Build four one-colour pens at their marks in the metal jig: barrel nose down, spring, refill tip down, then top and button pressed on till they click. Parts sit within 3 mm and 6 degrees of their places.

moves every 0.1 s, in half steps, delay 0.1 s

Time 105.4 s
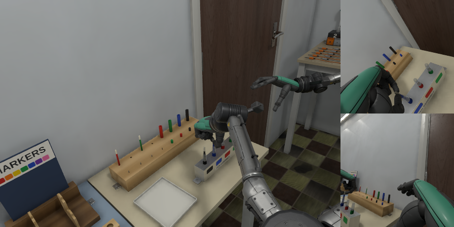C531 R581620463421552467438430537096t515488623i521606624m504606625r487607622l472604602e713589457 L522630412498599510536510407000t518465607i519446608m506456571r490459563l479460557e535595300

L498458499t500503500i499497500
L491450501500498500500t500504500i499492500m500500501r500500501l500500501
L478454501500494500500t500502500m500500502r500500502
L448468499500488500500t500499500l500500502
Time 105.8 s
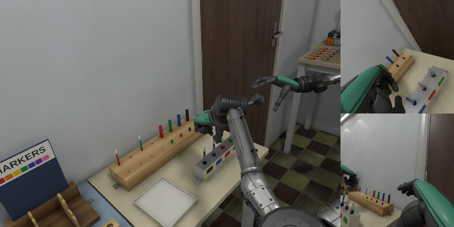C531 R582620463421552467438430537096t515488623i521606624m504606625r487607622l472604602e713589457 L522623412498599510537510408005t517469606i518442608m506456572r490459564l479460557e534593301

L420482497500482500500t500499500m500500502
L403494498500478500500
L399502498499476502500r500501501
L399506498499476502500
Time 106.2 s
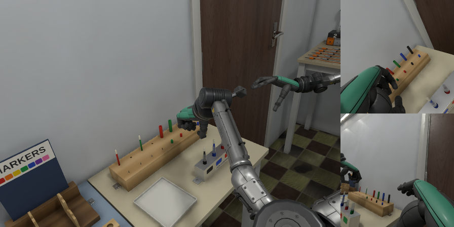C531 R581620463421552467438430537096t515488623i521606624m504606625r487607622l472604602e713589457 L506618411497599510548510413007t517469606i518437608m506456574r490459565l478460559e532592304

L399506498499476502500
L401506499501476503500
L401506499501476503500e492494535
L399504498499476502500
